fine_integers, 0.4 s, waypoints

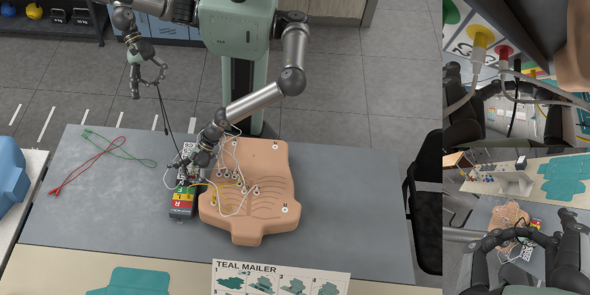R 615 -148 533, 54 57 -62, 53 -80 -28, 0, tips 0 -9 130, 23 77 145, 0 4 132, -23 78 146. L 677 -59 76, 62 -32 -71, 52 85 6, 2, tips 0 11 127, 23 -94 136, 0 -8 129, -23 -97 134. Base. Camera 1546 329 1571, -57 -16 -81, -25 97 -2
61462,-14833,53305,-23953,-5501,-9895,0,0,-949,12983,2303,7693,14542,0,381,13239,-2303,7756,14561,67739,-5908,7609,6658,22773,-1890,178,0,1141,12701,2303,-9407,13589,0,-807,12890,-2303,-9658,13446,0,0,0

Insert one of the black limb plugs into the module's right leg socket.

61479,-14827,53290,-23954,-5502,-9895,0,0,-230,12548,2303,7786,14546,0,-826,12408,-2303,7661,14555,67609,-5872,7751,6651,22764,-1898,1498,0,1734,12910,2303,-10514,12635,0,-1590,13082,-2303,-10237,12925,10,-1,0
